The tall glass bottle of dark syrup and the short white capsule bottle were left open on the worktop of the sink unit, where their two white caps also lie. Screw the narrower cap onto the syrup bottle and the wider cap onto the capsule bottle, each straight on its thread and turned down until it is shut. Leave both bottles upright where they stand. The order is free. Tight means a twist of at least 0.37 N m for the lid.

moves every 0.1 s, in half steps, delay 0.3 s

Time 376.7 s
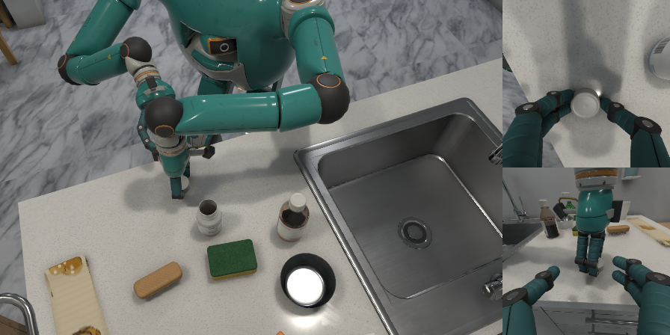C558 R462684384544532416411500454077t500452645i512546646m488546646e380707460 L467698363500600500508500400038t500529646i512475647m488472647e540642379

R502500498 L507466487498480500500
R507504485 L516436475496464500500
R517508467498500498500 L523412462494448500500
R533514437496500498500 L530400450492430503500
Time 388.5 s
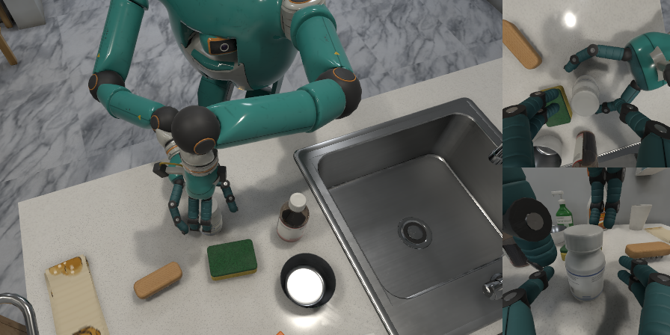C558 R484691342544524414411500454094t500444646i512555647m488555647e406704442 L485674340500600500505500600080t500549645i512452646m488453646e545636381

R463470571e452508528 L521442544470436526500
R467470567e456502527 L520450547472438532500
R472478556e464502523 L515464539478450530500
R479484538e475500516 L510474525486466521500
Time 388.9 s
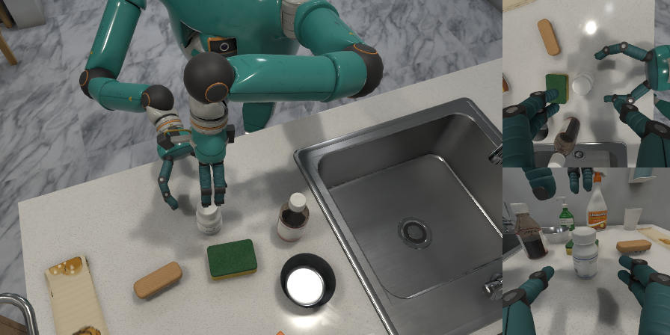C558 R476685357544524414411500454094t500444646i512555647m488555647e395706448 L488657347492598480466516593080t500549645i512452646m488453646e559626386

R487490519e487500509 L507486513493480513500
R496496506e494500504
R500500502e498500500
hold
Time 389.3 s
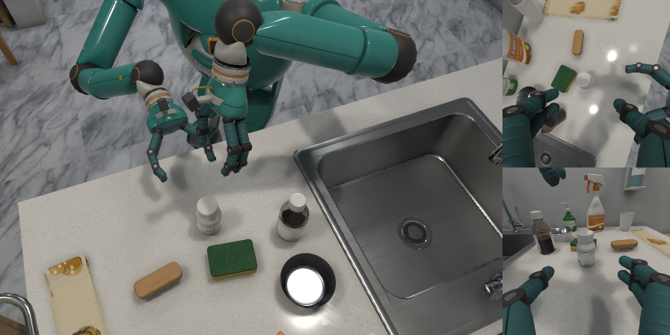C558 R470681367544524414411500454094t500444646i512555647m488555647e390706452 L491649353484591461435519573080t500549645i512452646m488453646e568624391

hold
hold
hold
hold
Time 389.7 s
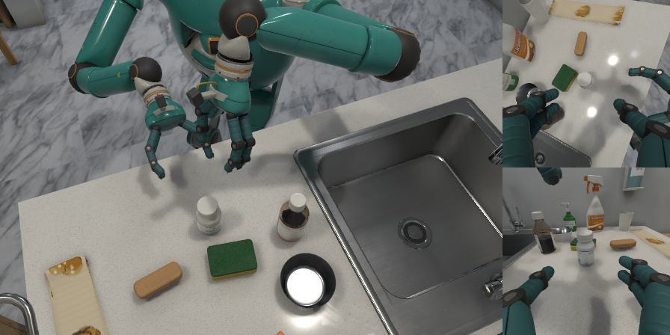C558 R470681368544524414411500454094t500444646i512555647m488555647e390706452 L491649354483590461433519572080t500549645i512452646m488453646e569624391

hold
hold
hold
hold
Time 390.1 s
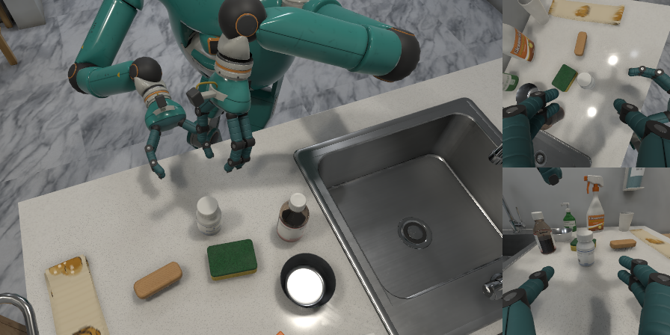C558 R470681368544524414411500454094t500444646i512555647m488555647e390706452 L491649354483591461433519572080t500549645i512452646m488453646e568624391

hold
hold
hold
hold
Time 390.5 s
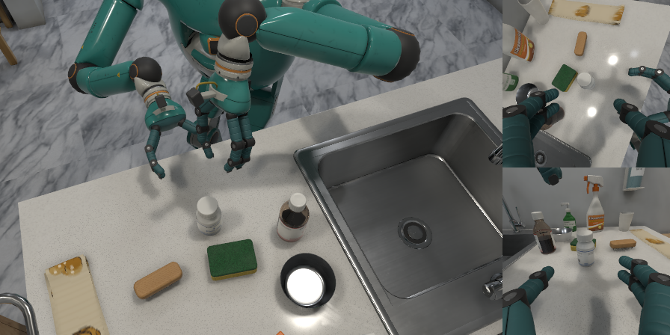C558 R470681368544524414411500454094t500444646i512555647m488555647e390706452 L491649354483591461433519572080t500549645i512452646m488453646e568624391

done
